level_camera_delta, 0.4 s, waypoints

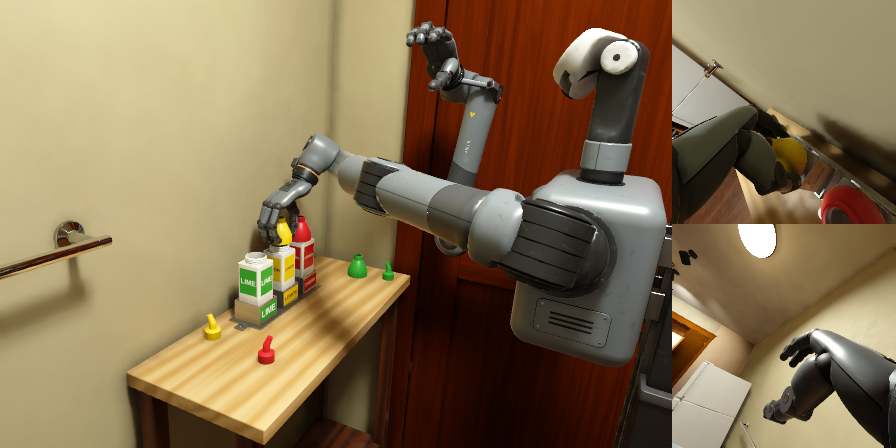R 176 -52 927, -47 32 -82, -27 -94 -21, 68, tips 17 4 124, 27 89 125, 6 89 125, -16 89 121. L -120 343 1062, 1 100 0, 75 -1 66, 50, tips 16 -12 124, 26 -79 125, 6 -79 125, -15 -71 121. Base. Camera 521, 1 28 96, 100 -4 0

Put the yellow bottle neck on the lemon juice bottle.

R500500500500500500501t500500500i500499500m500500500r500500500 L499501497500499502485t502484498i499509499m500506499r500500500 B500500500
